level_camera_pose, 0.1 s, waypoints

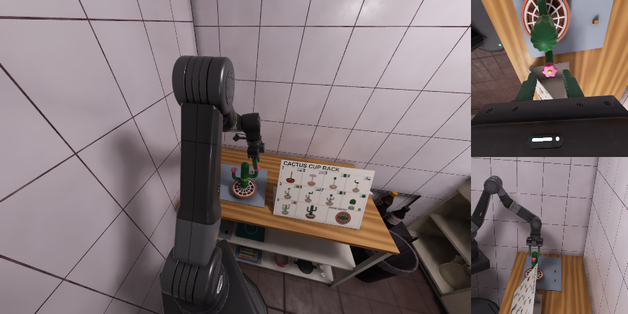R 106 535 583, 17 98 -5, 28 0 96, 46. Camera 1542, 0 65 76, 100 0 0
R526634396517598495528500596046

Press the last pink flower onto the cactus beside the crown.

R524623396517598495528500596046
